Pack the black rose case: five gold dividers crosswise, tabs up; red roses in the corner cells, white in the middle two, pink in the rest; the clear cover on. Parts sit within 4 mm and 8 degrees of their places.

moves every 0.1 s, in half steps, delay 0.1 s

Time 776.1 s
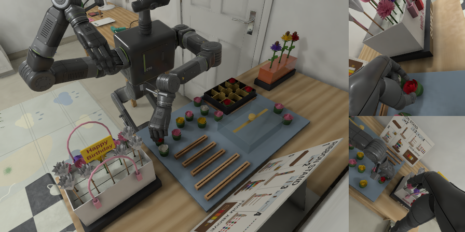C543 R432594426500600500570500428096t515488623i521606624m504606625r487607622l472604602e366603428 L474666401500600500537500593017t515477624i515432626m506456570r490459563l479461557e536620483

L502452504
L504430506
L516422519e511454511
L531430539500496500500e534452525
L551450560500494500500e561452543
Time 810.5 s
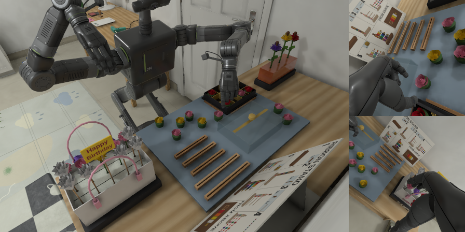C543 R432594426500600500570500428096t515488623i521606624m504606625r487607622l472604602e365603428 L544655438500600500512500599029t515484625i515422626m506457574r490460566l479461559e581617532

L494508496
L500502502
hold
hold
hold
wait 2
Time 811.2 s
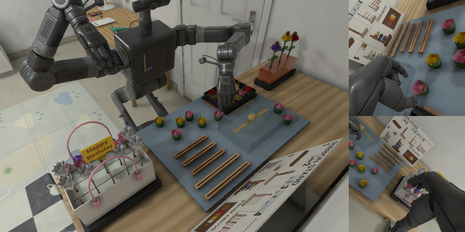C543 R432594426500600500570500428096t515488623i521606624m504606625r487607622l472604602e365603428 L542657435500600500512500599029t515484625i515422626m506457574r490460566l479461559e580618530

L502498504
hold
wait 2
L496508500
L492518497
L492532497
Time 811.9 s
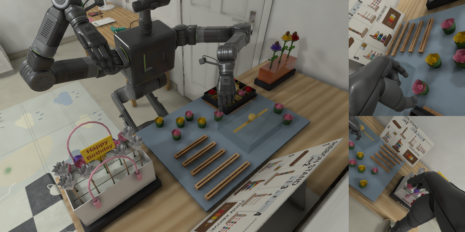C543 R432594426500600500570500428096t515488623i521606624m504606625r487607622l472604602e365603428 L542659435500600500512500599029t515484625i515422626m506457574r490460566l479461559e580619529

L496536498t500496500i500503500
L498534500t500494500i500505500
L498524502t500494500i500505500e500506500
L500510504t500495500i500505500
Lt500495500i500505500
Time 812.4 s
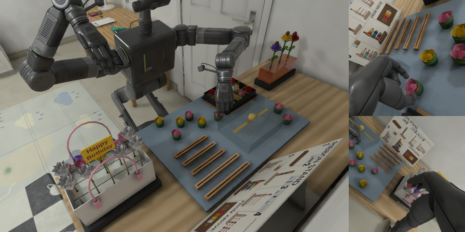C543 R432594426500600500570500428096t515488623i521606624m504606625r487607622l472604602e365603428 L541666435500600500512500599020t515478625i515427626m506457574r490460566l479461559e580621529

Lt500495500i500506500
Lt500495500i500506500
Lt500497499i500504499
Lt500496499m500500498r500500498l500500499
Lm500500497r500500497l500500498
Ll500500498
L500498502m500500497r500499498l500499498
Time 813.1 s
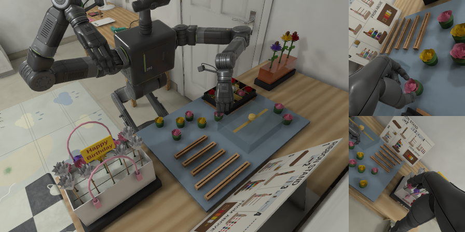C543 R432594426500600500570500428096t515488623i521606624m504606625r487607622l472604602e365603428 L541666435500600500512500599016t515475625i515430625m506457571r490460563l479461557e580621529

L500492502
L500478502
L502456504
L502434504t500496499i500504499r500500499
L511426515
L524432530
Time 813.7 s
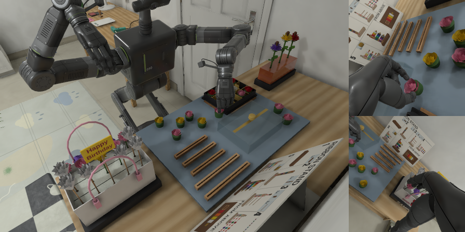C543 R432594426500600500570500428096t515488623i521606624m504606625r487607622l472604602e365603428 L541657435500600500512500599015t515474625i515431625m506457569r490459562l478460556e580617530

L544448552
L558468571e520492578
L566484580e519498588
L568494582
L560498573
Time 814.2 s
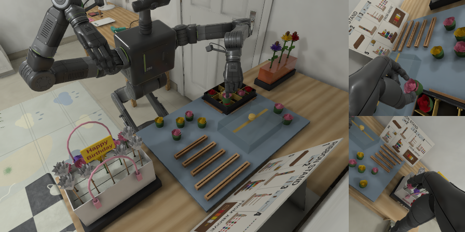C543 R432594426500600500570500428096t515488623i521606624m504606625r487607622l472604602e365603428 L554648449500600499512500599015t515474624i515431625m506457569r490459562l478460556e584615548

L551502560
L536504545
L524506530
L513506517
hold
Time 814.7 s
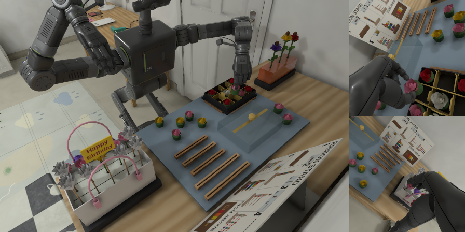C543 R432594426500600500570500428096t515488623i521606624m504606625r487607622l472604602e365603428 L564649461500600500512500599015t515474624i515431625m506457569r490459562l478460556e585619559

hold
hold
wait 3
L498498500
hold
hold
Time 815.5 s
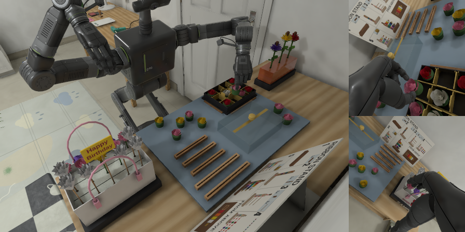C543 R432594426500600500570500428096t515488623i521606624m504606625r487607622l472604602e365603428 L564649461500600500512500599015t515474624i515431625m506457569r490459562l478460556e585619559

hold
L500510504
L500522504
L502540502
L502548502
L500550502
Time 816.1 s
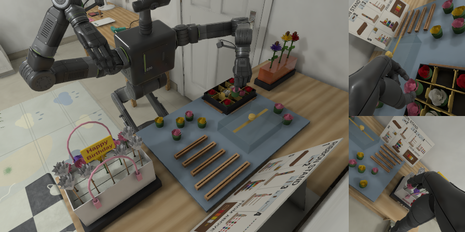C543 R432594426500600500570500428096t515488623i521606624m504606625r487607622l472604602e365603428 L564654461500600500512500599015t515474624i515431625m506457569r490459562l478460556e585620560

L500540502e500508504
L500528502
L500520502t500497500i501503500
L498512502t500499500i500501500
Lt500501500i500499500
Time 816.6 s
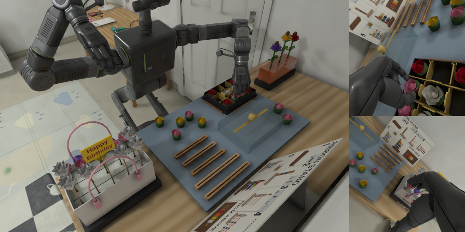C543 R432594426500600500570500428096t515488623i521606624m504606625r487607622l472604602e365603428 L564664461500600500512500599015t515474625i515431625m506457569r490459562l478460556e585623561

Lt500502500i500499500
Lt500502500i500498500
Lt500503500i500497500
Lt500506500i499495500m500500501r500500501
Li500497500m500500502r500500502l500500501
Lm500500504l500501503
